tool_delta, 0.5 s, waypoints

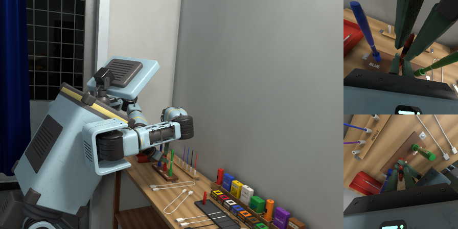R 18 549 1586, 0 100 1, -11 1 -99, 18. L 19 602 1587, 66 56 51, 61 1 -79, 9. Base. Camera 678, 2 21 98, 100 -9 0

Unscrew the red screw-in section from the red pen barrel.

R500500500500500508482 L499499500501499501491 B500500500
